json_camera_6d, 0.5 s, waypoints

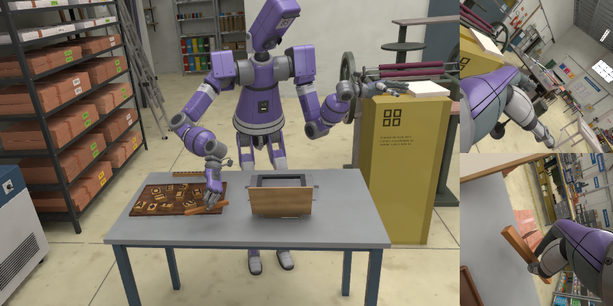R -85 201 1332, -40 89 21, 33 36 -87, 4, tips 15 32 124, 16 57 126, 7 44 65, -10 41 57. L 703 -257 1449, 78 32 -54, -62 43 -65, 96, tips 15 12 123, 21 -106 124, 4 -106 125, -13 -107 122. Base. Camera 820, -9 -90 -42
{"right": {"position": [-0.085, 0.201, 1.332], "rotation": [0.854, 0.276, 0.440, 0.334, 0.358, -0.872], "gripper": 0.004, "thumb": [0.015, 0.032, 0.124], "index": [0.016, 0.057, 0.126], "middle": [0.007, 0.044, 0.065], "ring": [-0.010, 0.041, 0.057]}, "left": {"position": [0.703, -0.257, 1.449], "rotation": [-0.019, -0.845, -0.534, -0.623, 0.428, -0.655], "gripper": 0.096, "thumb": [0.015, 0.012, 0.123], "index": [0.021, -0.106, 0.124], "middle": [0.004, -0.106, 0.125], "ring": [-0.013, -0.107, 0.122]}, "base": [0.000, 0.000, 0.000]}

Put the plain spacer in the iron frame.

{"right": {"position": [-0.047, 0.161, 1.387], "rotation": [0.624, 0.143, 0.768, 0.738, 0.215, -0.639], "gripper": 0.000, "thumb": [0.016, 0.045, 0.120], "index": [0.018, 0.044, 0.121], "middle": [0.007, 0.044, 0.063], "ring": [-0.010, 0.044, 0.056]}, "left": {"position": [0.703, -0.257, 1.449], "rotation": [-0.018, -0.845, -0.534, -0.623, 0.428, -0.655], "gripper": 0.096, "thumb": [0.015, 0.012, 0.123], "index": [0.021, -0.106, 0.124], "middle": [0.004, -0.106, 0.125], "ring": [-0.013, -0.107, 0.122]}, "base": [0.000, 0.000, 0.000]}
